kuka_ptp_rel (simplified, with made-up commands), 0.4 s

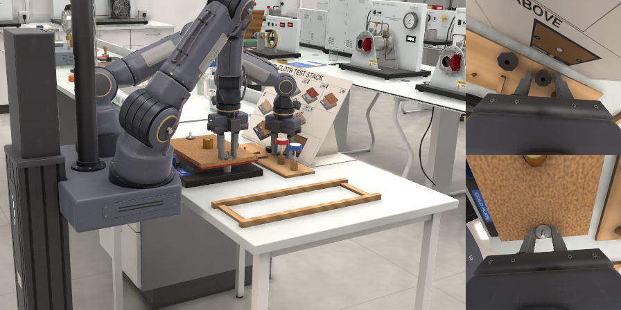R joints -23 43 11 109 -36 45 -29, 383 -5 75, 0 0 -100, 100 1 0, 31. L joints -7 69 11 54 -34 65 50, 628 74 27, 0 0 -100, 37 -93 0, 45. Torso joints 526. Base. Camera -478 -1538 593, 48 83 -28, 87 -49 2

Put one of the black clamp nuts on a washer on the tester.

R: GRIP(21.7)
L: PTP_REL {A1 0.08, A2 0.09, A3 0.10, A4 -0.17, A5 -0.05, A6 0.13, A7 -0.58}
L: GRIP(18.1)
